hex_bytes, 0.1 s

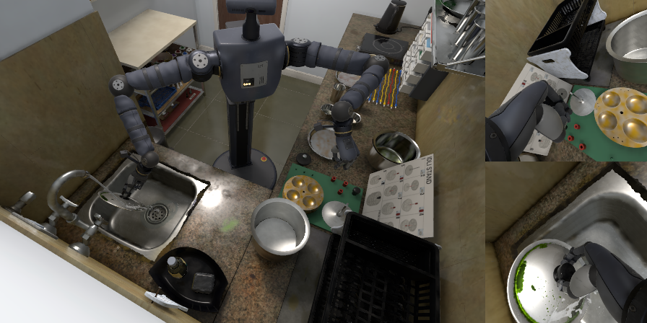R -521 982 525, -43 47 -77, -39 67 63, 31, tips 14 27 124, 24 71 125, 7 74 124, -10 43 56, -22 42 51. L 382 784 546, 0 100 -1, -34 0 94, 0, tips 21 -44 80, 17 -47 124, 6 -44 75, -10 -40 66, -22 -39 60. Base. Camera 1028, 1 81 59, 100 -1 0

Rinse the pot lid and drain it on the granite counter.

7EC7F17FF8027FD839D5D800800800800800800800800800800800800800800800800800800800800800FFF800800800800800800800800800800800800800800800800800800
